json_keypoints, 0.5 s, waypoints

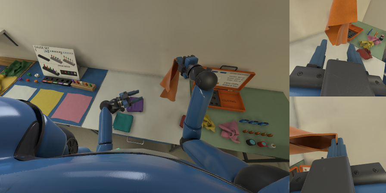R 602 -90 1295, 87 37 -32, 29 12 95, 3. L 486 120 1063, 58 -81 -8, -82 -58 0, 50. Base. Head 10 58. Camera 98 12 1688, 52 9 -85, 17 -98 0
{"right": {"points": [496.7, -134.4, 1332.8, 598.3, -91.4, 1284.2, 604.8, -88.6, 1305.7]}, "left": {"points": [416.9, 217.4, 1072.7, 457.5, 99.7, 1062.6, 514.6, 140.1, 1062.6]}, "base": [0.0, 0.0, 0.000], "head": [0.174, 1.013]}

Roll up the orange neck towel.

{"right": {"points": [493.3, -123.1, 1332.2, 598.4, -87.4, 1285.4, 604.3, -85.4, 1304.4]}, "left": {"points": [417.1, 210.5, 1071.4, 460.2, 93.4, 1063.1, 516.4, 134.9, 1063.1]}, "base": [0.0, -0.1, 0.000], "head": [0.176, 1.013]}
